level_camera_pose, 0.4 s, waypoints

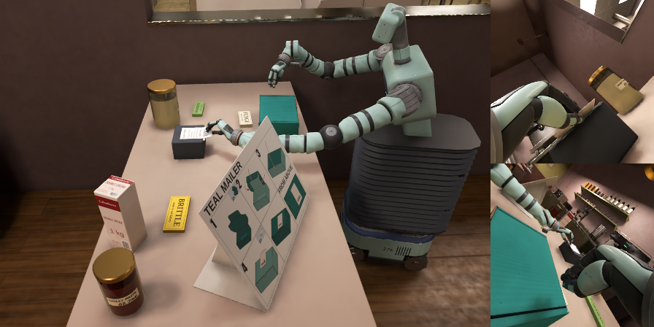R 121 702 1558, -26 92 -30, -60 -39 -70, 0, tips 11 34 103, 19 40 105, 3 41 105. L -149 760 1255, -77 50 40, 44 87 -23, 0, tips 13 -35 105, 18 -47 106, 3 -46 106. Base. Camera 851, -1 59 80, 100 1 0
R530675640474592470440461430000t500500500i500500500m500500500 L463690564423550540544587477000t500500500i500500500m500500500 B500500500

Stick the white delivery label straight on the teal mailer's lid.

Rt501503500i500501500m501499500 L462675564423550540546586479000t500496499i500503499m500503499
